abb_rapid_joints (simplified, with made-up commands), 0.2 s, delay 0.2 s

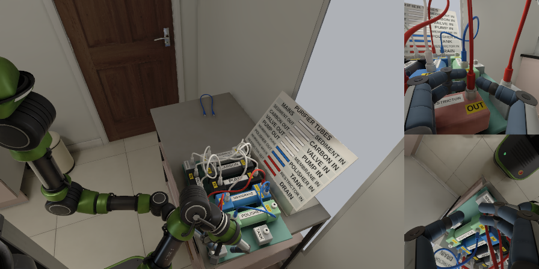R joints -18 10 131 -42 -107 -143, 485 -176 1031, 10 -7 -99, -72 68 -12, 23, tips 0 -21 130, 12 19 131, -12 19 131. L joints -21 -12 96 96 -45 -15, 521 -49 929, 89 -45 7, -44 -89 -8, 14, tips 0 15 127, 12 -16 130, -12 -16 130. Torso joints 627. Base. Camera 309 -374 1757, 30 65 -70, 91 -42 1
T_ROB_R: MoveAbsJ [-18.1,9.7,130.6,-41.6,-107.0,-143.2], v10, fine, tool0;
T_ROB_R: g_MoveTo 22.7;
T_ROB_R: Set_thumb [0.0,-20.6,129.8];
T_ROB_R: Set_index [11.5,19.2,131.0];
T_ROB_R: Set_middle [-11.5,19.3,130.7];
T_ROB_L: MoveAbsJ [-21.4,-12.4,96.2,96.3,-45.5,-14.9], v10, fine, tool0;
T_ROB_L: g_MoveTo 14.1;
T_ROB_L: Set_thumb [0.0,15.2,127.2];
T_ROB_L: Set_index [11.5,-16.1,130.4];
T_ROB_L: Set_middle [-11.5,-15.9,130.3];
Set_torso [626.8];
Set_base [0.0,0.0,0.0];

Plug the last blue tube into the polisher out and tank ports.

T_ROB_R: MoveAbsJ [-18.1,9.6,130.6,-41.7,-107.0,-143.2], v10, fine, tool0;
T_ROB_R: g_MoveTo 22.5;
T_ROB_R: Set_thumb [0.0,-20.8,130.0];
T_ROB_R: Set_index [11.5,19.1,131.1];
T_ROB_R: Set_middle [-11.5,19.7,131.2];
T_ROB_L: MoveAbsJ [-21.4,-12.4,96.3,96.6,-45.5,-15.1], v20, fine, tool0;
T_ROB_L: g_MoveTo 27.1;
T_ROB_L: Set_thumb [0.0,22.9,129.5];
T_ROB_L: Set_index [11.5,-21.7,130.6];
T_ROB_L: Set_middle [-11.5,-21.4,130.4];
Set_base [0.1,0.0,0.0];
